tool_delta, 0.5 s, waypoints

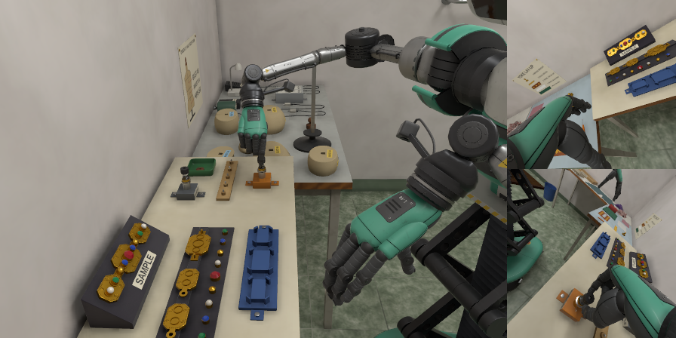R -2 486 977, 1 100 0, -1 0 -100, 12, tips 15 28 124, 15 65 126, 7 45 63, -10 43 56, -22 41 51. L 144 395 417, 0 100 0, 97 0 24, 96, tips 15 12 123, 21 -106 124, 4 -106 125, -12 -107 122, -28 -104 102. Base. Camera 1388, -2 47 88, 100 5 0

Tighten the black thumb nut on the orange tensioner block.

R501501500500501379504t501498500i500504499m499499510r500498508l500498506 L500499500 B499500500
